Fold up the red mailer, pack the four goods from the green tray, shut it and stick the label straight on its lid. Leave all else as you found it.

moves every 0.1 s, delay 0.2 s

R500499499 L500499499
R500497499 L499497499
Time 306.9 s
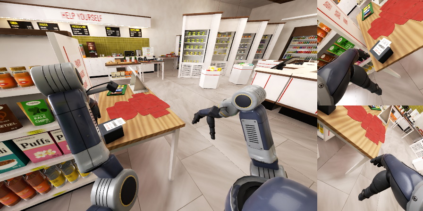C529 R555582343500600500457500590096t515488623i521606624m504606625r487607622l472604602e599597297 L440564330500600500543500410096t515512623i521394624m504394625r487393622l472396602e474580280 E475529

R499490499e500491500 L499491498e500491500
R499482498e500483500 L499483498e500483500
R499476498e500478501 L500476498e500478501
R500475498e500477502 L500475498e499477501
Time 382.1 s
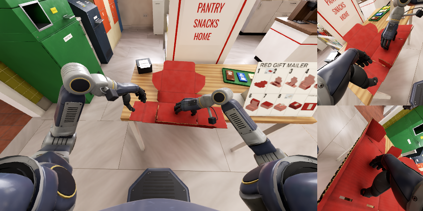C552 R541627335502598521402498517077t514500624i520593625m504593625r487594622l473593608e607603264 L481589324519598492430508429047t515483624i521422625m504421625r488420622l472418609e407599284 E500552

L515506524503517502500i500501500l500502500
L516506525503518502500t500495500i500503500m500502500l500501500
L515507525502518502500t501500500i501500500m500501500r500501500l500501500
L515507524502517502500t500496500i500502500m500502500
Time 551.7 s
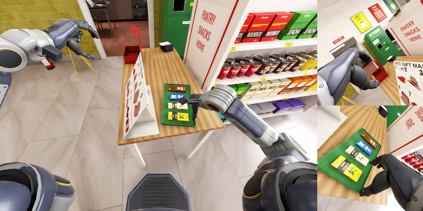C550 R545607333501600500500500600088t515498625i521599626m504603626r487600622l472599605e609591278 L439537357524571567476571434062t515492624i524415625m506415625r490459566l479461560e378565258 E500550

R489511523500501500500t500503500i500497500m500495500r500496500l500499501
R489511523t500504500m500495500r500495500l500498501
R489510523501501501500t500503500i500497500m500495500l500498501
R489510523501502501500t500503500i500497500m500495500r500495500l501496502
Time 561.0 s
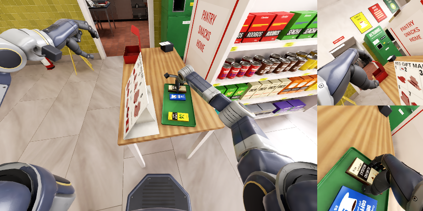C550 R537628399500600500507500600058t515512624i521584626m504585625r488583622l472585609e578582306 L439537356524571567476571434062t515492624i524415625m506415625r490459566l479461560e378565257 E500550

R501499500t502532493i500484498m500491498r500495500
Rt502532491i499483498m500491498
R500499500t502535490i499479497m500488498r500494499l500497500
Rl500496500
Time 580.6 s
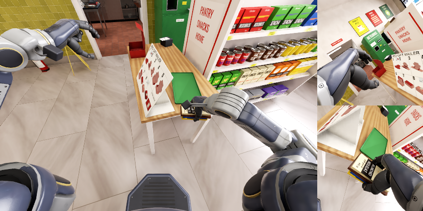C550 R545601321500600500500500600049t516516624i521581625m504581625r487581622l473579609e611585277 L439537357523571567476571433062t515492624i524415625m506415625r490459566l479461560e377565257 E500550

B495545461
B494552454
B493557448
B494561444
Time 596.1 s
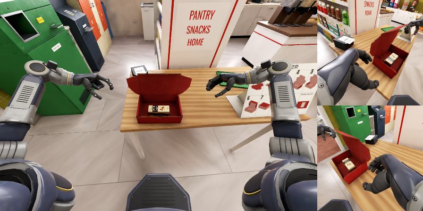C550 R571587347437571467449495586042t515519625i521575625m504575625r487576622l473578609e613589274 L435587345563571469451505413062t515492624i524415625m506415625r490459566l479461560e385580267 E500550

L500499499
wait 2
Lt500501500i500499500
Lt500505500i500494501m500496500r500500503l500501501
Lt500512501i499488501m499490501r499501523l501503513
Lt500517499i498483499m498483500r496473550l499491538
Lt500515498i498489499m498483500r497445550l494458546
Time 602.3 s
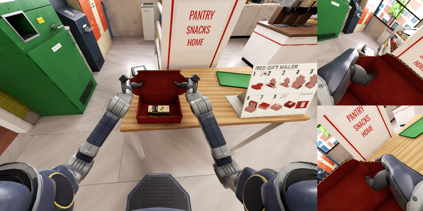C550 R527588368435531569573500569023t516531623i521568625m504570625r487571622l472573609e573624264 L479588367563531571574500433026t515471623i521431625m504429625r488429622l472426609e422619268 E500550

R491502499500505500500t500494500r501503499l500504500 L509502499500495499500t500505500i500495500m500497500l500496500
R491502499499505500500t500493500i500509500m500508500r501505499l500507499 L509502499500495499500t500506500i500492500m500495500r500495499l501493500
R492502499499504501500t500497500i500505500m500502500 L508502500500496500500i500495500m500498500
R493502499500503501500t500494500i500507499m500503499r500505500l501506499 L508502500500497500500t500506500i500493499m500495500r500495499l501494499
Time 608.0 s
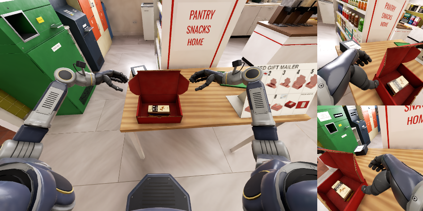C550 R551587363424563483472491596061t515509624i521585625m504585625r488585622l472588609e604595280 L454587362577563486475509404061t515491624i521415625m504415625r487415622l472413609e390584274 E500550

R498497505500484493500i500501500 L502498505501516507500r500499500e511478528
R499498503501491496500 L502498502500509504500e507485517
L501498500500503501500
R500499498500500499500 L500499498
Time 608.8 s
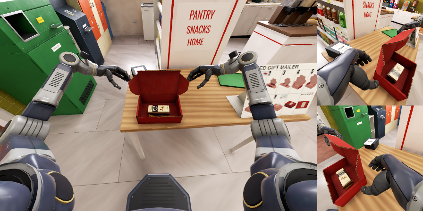C550 R551587365437571467449495586063t515507624i521586625m504586625r488586622l472588609e602585290 L455587364563571469451506413063t515492624i521414625m504414625r487413622l472411609e394576285 E500550

R489499503t501510500i500495500m500498500 L510499502500499500500t500491500i500505500m500502500
R485499505t500502500i500499500m500499500r500496500l500496500 L514498504t500498500i500501500m500501500r500505500l500504500
R483499506500499500500t500512499i500493500m500496500 L516499504t501488499i500506500m500504500
R483498506t500501500i500496500r500497500 L516499504500499500500t500499500i500503500l500504500
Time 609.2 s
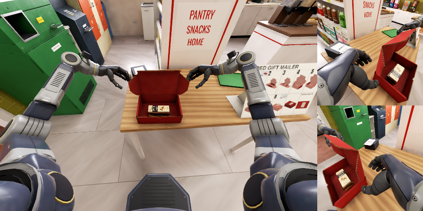C550 R548587366437570467449495586056t515513624i521583625m504585625r488585622l472586609e601585291 L458587365564571469451505413056t515487624i521417625m504415625r487415622l472413609e395576287 E500550

R483498506t500501500m500495500r500497500l500497500 L516498504m500505500r500503500l500503500
R486499503t500494500i500503500m500499500r500500499l500501500 L514498503t499506500i500498500m500501500r500499500l500499500
R490499500i500503500r500501500 L511499500t500504500r500499500e502497503
R492499498t500494500i500505500m500504500r500504500l500504500e499498502 L508499498t500506500i500495500m500496500r500496500l501498500
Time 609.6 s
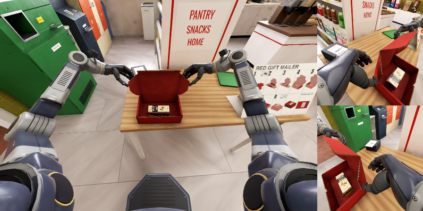C550 R541587369437570466448495585049t515516624i521579625m504581625r488581622l472583609e598584294 L464586367564570469452505412050t515484624i521420625m504418625r487419622l472418609e398576289 E500550

R492499496t500495500 L507499497t501505500l500498500
R492498496t500494500i500504500m500504500r500504500l501503500 L509498497t501507500i500496500m500496500r500496500l500496500
R491499497t501495500m500503500r500503500 L510499497t501506500l500497500
R490499497t501496500i500502500l500502500 L510499498i500498500m500498500r500498500l500498500
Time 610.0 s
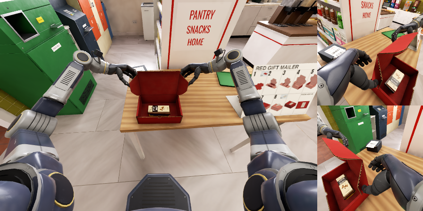C550 R537587369438570466448495585060t514509624i521584625m504584625r488584622l472587609e597584295 L468586367564571469452505412060t514491624i521416625m504416625r487416622l473414609e398575290 E500550

R490499497l500501500 L510499498l500499500
R490499498t501505500i500498500m500499500r500499500l500498500 L510499498t501495500i500502500m500501500r500501500l500501500
R491499498t501513500i500494500m500497500 L509500498t501485500i500506500m500503500
R492500498t502522499i500490500m500495500r500496500l500496500 L508500499t502476499i500511500m500506500r500504500l500504500
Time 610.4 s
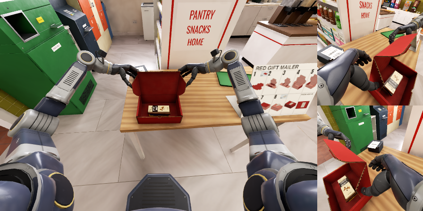C550 R533586368437570466448495585068t514504624i521586625m504586625r488587622l472589609e596585295 L472586366564571469452505412068t514497624i521414625m504414625r487413622l472411609e399576291 E500550

R493500498t503532496i500484499m500491499 L507500499t503467495i500516499m500509499
R494500498t503528495i500485498m500490499r500494500l500496500 L506500498t503473495i500515498m500510499r500506500l500505500
R495500499t502512498i500493499m500494499r500492500l500492500 L505500498t502486497m500509499r500511500l500511500
R495500499t501500500i500495499m500494500r500487500l500488500 L505500498t501502501i500505499m500506500r500514500l500513500
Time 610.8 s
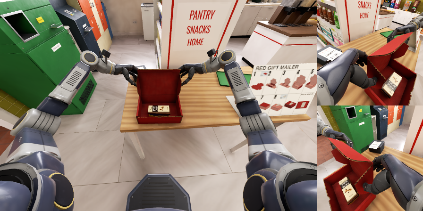C550 R530586368438570466448495585042t514522624i521576625m504581625r488583622l473585609e595585295 L475586367564571469452505412040t514477623i521423625m504420625r487417622l472415609e400576291 E500550

R495500498t500496501i500497500r500489500l500489500 L506500498t500507502i500502501m500502501l500510500
R493500498t501500500i500500501m500499500r500498500l500499500 L508500498t500502500i500500501m500499500r500501500l500500501
R491500499t501504499i500502500m500503500r500508500l500508500 L510500499t501496499i500498500m500498500r500492500l500492500
R490501500t502498501i500502501m500501501r500497500l500497500 L510500500t502501501i500501500m500500501r500503500l500503500
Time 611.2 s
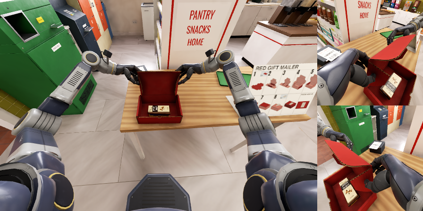C550 R528586368437570466448495585029t514526623i521568624m504572624r488570622l472572610e594586296 L477586366564571470452505412030t514474623i521430625m504428625r487431622l472429609e401576292 E500550

R491501500t502503500i500498500m500498500 L509501501t503497500i500503499m500502500
R493501501t502504500m500497500 L507501501t503496500i500504500
R494500501t502508499i500496499m500497500r500497500 L506500501499499500500t502491499m500503500l500503500
R496501501498502499500t502509499i500496499m500497500r500498500l500499500 L505500501498497501500t502491499i500503500m500502500
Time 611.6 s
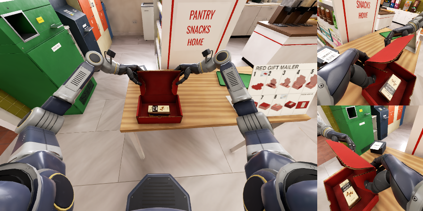C550 R525587368437570466448495585032t514524624i521570625m504573625r488570622l472571610e593586297 L480587367564571469452505412032t513476624i521430625m504428625r487431622l472429610e402576293 E500550

R497501501496505499500t502509498i500496499l500498500 L504501500497495501500t502491498i500504499m500503500r500501500l500502500
R498502500495507499500t502510498i500495499m500497499r500498500e504497499 L502502500495493501500t501490498i500506499m500503499r500503500l500502500e497494500
R499502500494508498500t501510498i500495500m500497500r500498500l500498500 L501502500494492501500t501490498i500506499m500503499l500502500
R500502500494508498500t501509498i500495499l500498500 L500502500494492501500t501491498i500506499m500503499
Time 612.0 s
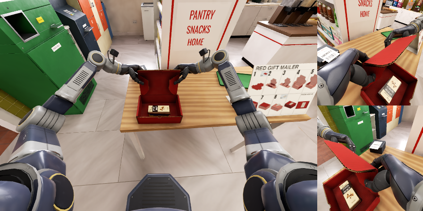C550 R523587369437570466452499588022t514530623i521566624m504569625r488566622l472568610e593585297 L482587368565570470457501410022t514470623i521433625m504431625r487434622l472432610e402574293 E500550

R500502500495507499500t501509498i500493499m500497500r500498500l500497500 L500502500495493501500t501491498i500507499m500503500r500502500l501502500
R500501499496505499500t501509497i500492498m500496499r500497500 L500501500496495501500t501492498i500508499m500503500r500502500l501503500
Rt500506499i500494499l500497500 Lt500492498m500503500r500502500
R500500499t500505499i500494499m500497500r500497500 Li500507498m500503500r500503500l500503500
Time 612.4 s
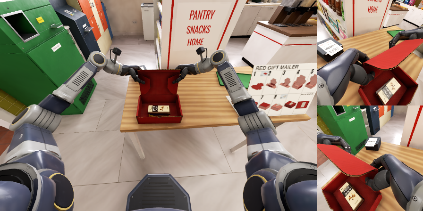C550 R523588370434568468462507592012t515537622i521562624m504565624r488564622l472565610e594584297 L482588369567568472468493406012t515463622i521437624m504435624r487437622l472435610e401572293 E500550

Ri499494499l500498500 Lm500503500r500503500l500503500
Rt500507498i499493498m500498500r500498500 Lt499494498i499507498r500503500
Rt501511496i499492497m500498499 Lt499493498m500502500l500502500
Rt501514495i500490497m500497499 Lr500502500
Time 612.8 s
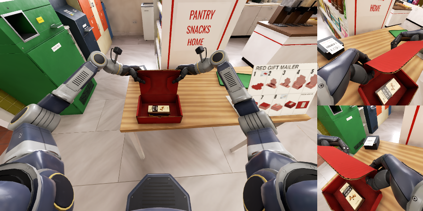C550 R523588370434568468463509593008t515538622i521560624m504562624r488560622l472562610e594584297 L482588369567568471469491405007t515461622i521439624m504439624r487440622l473439610e400572293 E500550

Rt501512496m500497499r500498500l500498500 Li500507498l500501500
Rt500508497i500492497m500499500 Lt500490496i500510497m500502499
Rt500511496i499490496m500499500 Lt500491497i500509498
Rt500514495i499488496m500499500 Lt500490496i500509497
Rt501518492i499486495m500498499 Lt500487495i500511496m500501500
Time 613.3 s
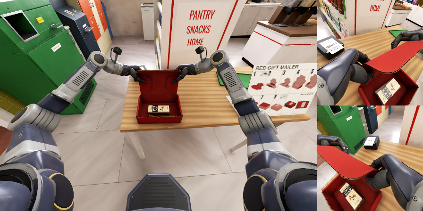C550 R523588370434568468463509593005t515539622i521560624m504559623r488558622l472560610e595584297 L482588369567568472469491405005t514460622i521440625m504442623r487443622l473440610e400572293 E500550

Rt501520491i500485494m500497499 Lt501483493i499513495m500502499
Rt501522490i500483493m500496499r500498500l501498500 Lt501480491i499515494m500503499
Rt501523490i500482493 Lt501478490i499516494m500503499
R500500494504500500500t501524489i499481493m500496499 L501501493504500500500t502476489i499518493m500505499r500502500l500502500
R500501484512500500500t501525488i498480492m500496498r500499500l500498500 L501501483512500500500t502475488i499519492m500505498
R499502476517499501500t501526487i498479491m501495498r500499500 L501502476517501501500i499520492m500506498r500502500l500503500
R500503475519499501500 L501503476518501501500e485517475
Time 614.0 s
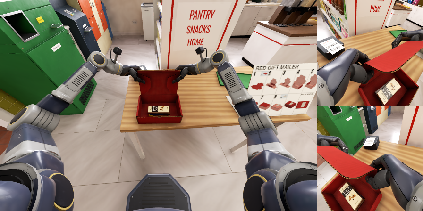C550 R523588368434570471464504593003t516540622i522560625m504556623r488556622l473558610e597588293 L482588367568570475469496405003t515459622i521440625m504443623r487444622l473441610e398575289 E500550

R500504478519499500500 L502504478519501500500e487518474
R498504480519499500500 L502505480519501500500t500474487
R498505480519499501500 L502506481519501501500
R498506480518498501500 L502507482519501501500
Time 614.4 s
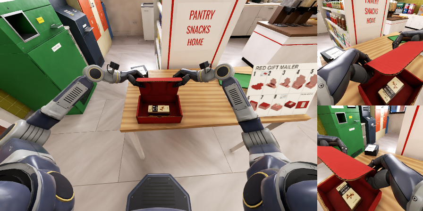C550 R524589360434575492464478591002t518539623i527558625m505555623r488555622l472557610e599600280 L482589359567574496469523408003t515460622i523440625m504444623r487445622l472444610e391583278 E500550

R498508481518498500500e491527469 L502508482518501500500
R498509482519498500500e488527467 L502510483518501500500
R498511482519498501500e482528464 L502511483519501501500
R498513481519498501500t497527487 L502513482519501501500
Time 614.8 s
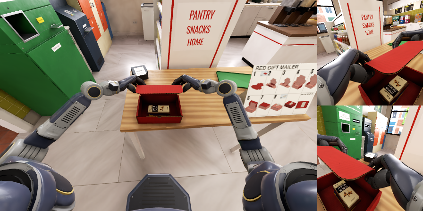C550 R524592353433573513465454581002t518539623i527558625m505555623r488555622l472557610e595613266 L482592352566573516469547417003t515460622i523440625m504444623r487445622l472444610e391594265 E500550

R498516481519499500500 L502516482519501501500e513530464
R498520481519499500500 L502520482519501501500e518530461
R498520483517498500500 L502520484516501501500e523529464
R498516488512498500500 L502515489512501500500e524524473
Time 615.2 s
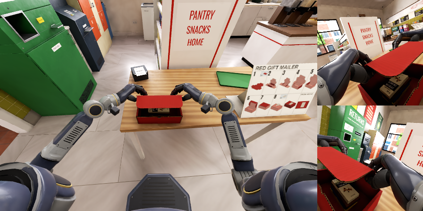C550 R524598347433566533465432565003t518539623i527558625m505555623r488555622l472557610e581625248 L482598345565566536468568434003t515460623i523441625m504443623r487445622l472444610e397608249 E500550

R498507495 L502506496t500473486i497518493m501507497e510509490
R498496501497498499500 L502496502497501501500r501505498e487489511
R498488507490498499500 L501487508489501501500
R498482513485499499500 L501481513484501500500
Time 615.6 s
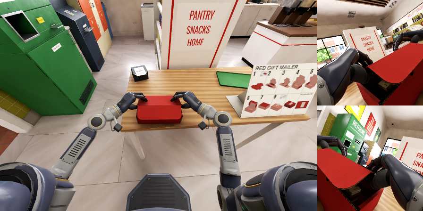C550 R524602344432560542466424555003t517538623i527557625m505556623r488555622l472557610e574628244 L483602343566561545468576444003t514460623i523442625m504443623r487445622l472444610e401612244 E500550

R498480516482499499500i493480491 L501480516482500500500r500502499
R498482516481499499500 L501482517482500500500
R498486512484498499500t497525488i493482492m500498499 L501486514485501500500t499477489i497515494m501504498r499500500
R498491506489497499500t496523490i491483493m499500500 L501491508489502500500t498480491i497514495
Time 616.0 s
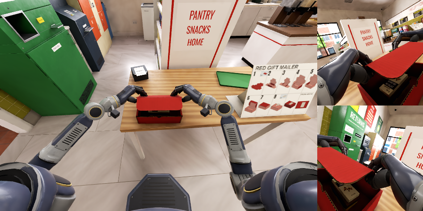C550 R524595349433569526465439571003t518538623i528557625m505554622r488555622l472557610e592617260 L482595348566570529468560427003t514461623i523441625m504444623r488448621l472444610e391597260 E500550

R498496502493496498500t498512496i495490496m500499500 L501495502492503501500t499489496i499507498m500502499r501500500
R499498500495495498500t502499500i504499500m500499500 L501498500494504502500t501500500i502501500m499501500r501500500
R500500500496495498500t504498500i506501500m501500500r500502500l500502500 L500499500496505501500t501501500i502499500m499499500r500499500l500498500
R500500499496495498500t502498500i504503500m500503500r500504500l500504500 L500500500496505501500t500502499i501497499m500497500r500497500l500496500
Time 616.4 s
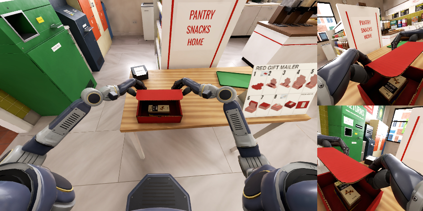C550 R523592352433574512461452579004t515537624i523558625m504555623r488555622l472557610e597611268 L483592351566574515465547419004t513462623i522441626m504444623r488447621l472444610e390591267 E500550

R499500499496495498500t500501500i502501500m500501500r500502500l500502500 L500500499496504502500t500499499i500499499m500498500r500499500l500498500e499491509
R500500499496496498500t500499500i501501500m500502500r500503500l500503500 L500500499496504502500t500500499i500499500m500498500r500498500l500498500
R500499499496496499500t499494500i498507500m500509502r500509500l500507500 L500500500496504501500t500507500i500493500m500493501r500492500l500490500
R500499499496496499500t498492500i495508500 L499500500496504501500t501509500i499492500m500492501r500491500
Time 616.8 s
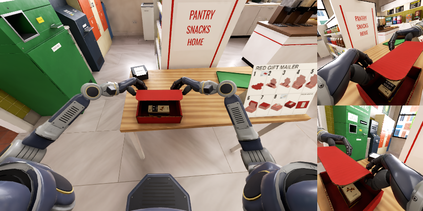C550 R523593352435576502454459579011t518533624i529561625m505556623r488558622l472560610e598607273 L482593350565576506458541419011t514466623i523438625m504442623r488445621l472441610e390588270 E500550

R502500499497497499500t497492500i493509500m499509502r500509500l500510500 L498500499496503501500t501511501i499490500m500490501r500491500l500490500
R503501499497498499500t498494499i494507500m499506501r500506500l500507500 L498500498497502501500t501509501i498492500m500494501r500491501l500494499
R504501499498498499500t498493499i494508499m499507500r500506500l500508500 L497500498499502501500t501509501i498492500m500494501r500490501l500494499
R505501498i498503500e504496500 L495501497t501506500i499498500
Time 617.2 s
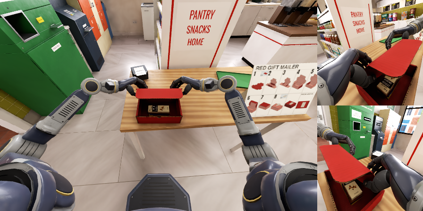C550 R524593351436577494450464578030t515523625i523570625m504566625r488568622l472569610e599604275 L482593350564577498454536419032t514477624i522428625m504432625r488435621l472430610e390586273 E500550

R507501498t499494499i500502500m500506500r500505500l500506499 L493501497499500500500t501507500m500495500r500493500l500495500
R508500498t500498500r500504500 L493501497499500500500t500501500
R510499499t501498500i501503500m500506500r500506500l500505500 L490500498t500501500i500498500m500495500r500495500l500495500
R513499499t501500501r500504500 L487498499t500499500
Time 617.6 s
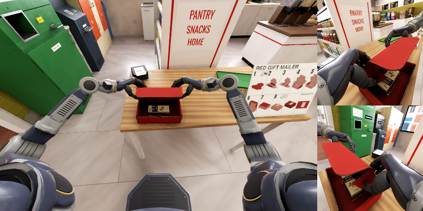C550 R526594351437577492448465578042t514517624i520575625m504573625r488573622l472576610e601604275 L480593350563577496452535419044t515484624i521424625m504427625r488426622l472425609e390587271 E500550

R516498500t501497501i501505500m500505500r500505500l500504500 L484497500t500502500i500495500m500495500r500495500l500495500
R519496501l500503500 L482496500e496498494
R515496500 L485496499i500498500l500497500e496497495
R507498500
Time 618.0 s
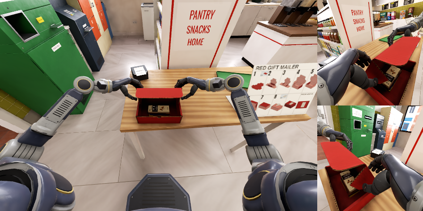C550 R533593351437577493448465578050t515514624i521580625m504579625r488580622l472582609e602603273 L473593350563577496452534419050t515486624i521420625m504421625r488420622l472418609e388587268 E500550

hold
R500499499 L500500500
hold
hold
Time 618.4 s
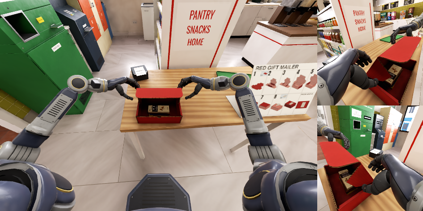C550 R535592352437577493448465578053t515513625i521581625m504580625r488581622l472583609e603603273 L470592350563577496452534419053t515487624i521419625m504419625r488419622l472416609e388587268 E500550

hold
R500499498
hold
hold
R500499499
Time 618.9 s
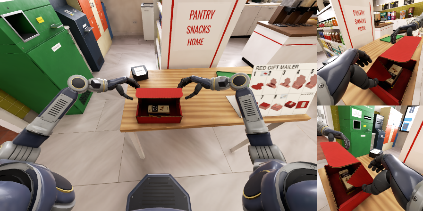C550 R535592351437577493448465578053t515513625i521581625m504580625r488581622l472583609e603603273 L470592350563577496452534419053t515487624i521419625m504419625r488419622l472416609e388587268 E500550

hold
R500496499 L501499501501501501500t500502500i500498500m500498500r500498500l500498500
R502480499 L503498511504506503500
R503463499 L506496521507512506500t500504500i500497500m500496500r500497500l500497500
R500460499500501497500e512472515 L509496524509515507500i500497500r500497500l501499500
R496467497500503494500m500501500e512471514 L510497524509515507500t500504500i500497500m500497500r500497500l501497500
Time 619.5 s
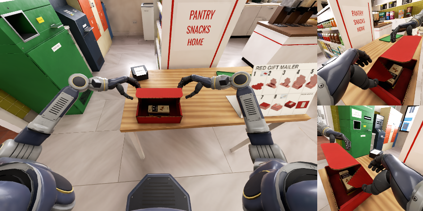C550 R536588351437577492448465578053t515513625i521581625m504580625r488581622l472583609e604601274 L471592352561579495448536422055t515488624i521418625m504418625r488417622l472415609e389586271 E500550

R490478494500505491500e510474512 L512501520509514507500t500503500i500497500m500497500r500497500l501499501
R485487492500506488500r500501500 L515504516509514507500t500504500i500497500m500497500r500496500l500497500
R482493491500507485500 L518508513509514507500i500497500m500496500l500497499
R481495491500508484500t500499500i500501500l501501500 L520511510509514507500t500504500i500496500m500496500r500496500l500497499
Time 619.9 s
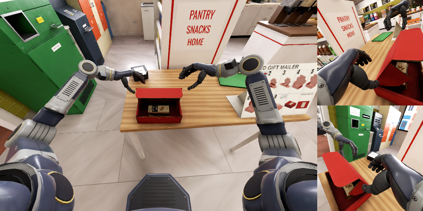C550 R533574350445584496449471581053t515512624i521581625m504581625r488581622l472583609e609586281 L476592363550587493427538444064t515493624i521414625m504414625r488413622l473411609e399580289 E500550

R481495492500508484500 L522513508509514507500r500497500l500497499e522491522
R482495492501508484500 L522514508509514507500t500504500i500496500m500497500r500497500l499496498
R481496491501508484500 L522515507510515508500t500503500i500497500m500497500r500497500l499496499
R481496491500508485500m500501500r500501500 L522515507510515508500t500504500i500496500m500496500r500496500l500496498
